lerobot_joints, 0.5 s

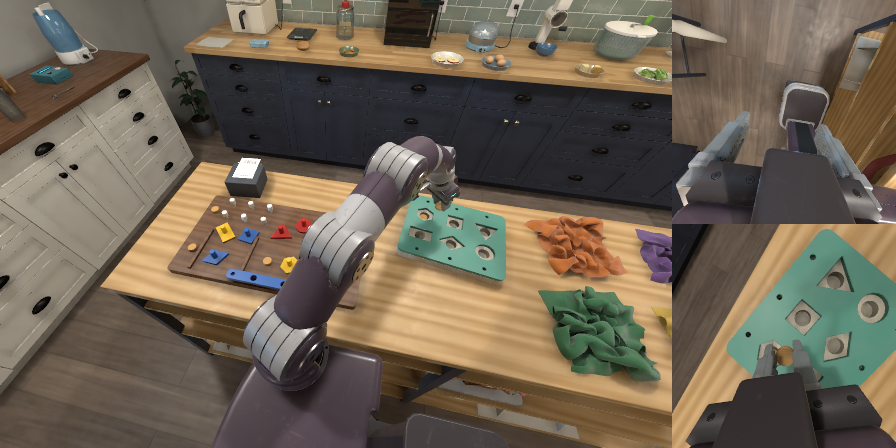R joints 117 54 7 61 -15 36 31, -251 -722 119, -30 -26 -92, -66 75 0, 25. L joints 10 2 11 132 0 36 -10, 315 231 187, 0 0 -100, 0 -100 0, 94. Torso joints 721. Base. Head -78 51. Camera -45 -76 750, 13 -61 -78, -98 -21 0
{"right_j1.pos": 117.2, "right_j2.pos": 54.2, "right_j3.pos": 7.5, "right_j4.pos": 61.0, "right_j5.pos": -14.7, "right_j6.pos": 36.0, "right_j7.pos": 31.4, "right_grip.pos": 27, "left_j1.pos": 9.7, "left_j2.pos": 1.9, "left_j3.pos": 11.0, "left_j4.pos": 131.5, "left_j5.pos": 0.2, "left_j6.pos": 35.7, "left_j7.pos": -9.9, "left_grip.pos": 100, "t1.pos": 720.8, "forward.pos": 0.0, "left.pos": 0.0, "turn_left.pos": 0.0, "pan.pos": -78.1, "tilt.pos": 51.3}

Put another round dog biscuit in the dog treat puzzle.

{"right_j1.pos": 122.0, "right_j2.pos": 71.8, "right_j3.pos": 0.9, "right_j4.pos": 42.0, "right_j5.pos": -14.5, "right_j6.pos": 44.2, "right_j7.pos": 32.9, "right_grip.pos": 23, "left_j1.pos": 9.8, "left_j2.pos": 1.9, "left_j3.pos": 11.0, "left_j4.pos": 131.5, "left_j5.pos": 0.1, "left_j6.pos": 35.7, "left_j7.pos": -9.9, "left_grip.pos": 100, "t1.pos": 720.8, "forward.pos": 0.0, "left.pos": 0.0, "turn_left.pos": 0.0, "pan.pos": -78.0, "tilt.pos": 51.3}
